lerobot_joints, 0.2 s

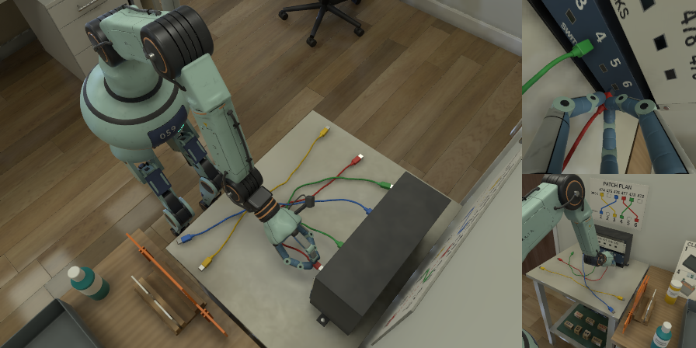R joints 7 48 107 -10 -42 66, 664 -56 72, 86 0 -50, 25 -88 42, 4, tips 0 -14 145, 2 1 141, -12 8 145. Torso joints 285. Base. Camera 825 -349 1016, -38 35 -86, 74 67 -5
{"j1.pos": 6.7, "j2.pos": 47.8, "j3.pos": 106.5, "j4.pos": -9.5, "j5.pos": -41.6, "j6.pos": 65.6, "grip.pos": 3, "thumb_x.pos": 0.0, "thumb_y.pos": -14.1, "thumb_z.pos": 145.3, "index_x.pos": 1.6, "index_y.pos": 1.1, "index_z.pos": 140.7, "middle_x.pos": -12.0, "middle_y.pos": 7.7, "middle_z.pos": 145.4, "t1.pos": 285.2, "forward.pos": 0.0, "left.pos": 0.0, "turn_left.pos": 0.0}

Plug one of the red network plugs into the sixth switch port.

{"j1.pos": 6.8, "j2.pos": 48.6, "j3.pos": 106.2, "j4.pos": -9.4, "j5.pos": -43.0, "j6.pos": 65.3, "grip.pos": 0, "thumb_x.pos": 0.0, "thumb_y.pos": 1.3, "thumb_z.pos": 137.0, "index_x.pos": -1.5, "index_y.pos": -0.1, "index_z.pos": 139.3, "middle_x.pos": 3.3, "middle_y.pos": -10.2, "middle_z.pos": 131.4, "t1.pos": 285.2, "forward.pos": 0.3, "left.pos": 0.0, "turn_left.pos": 0.0}
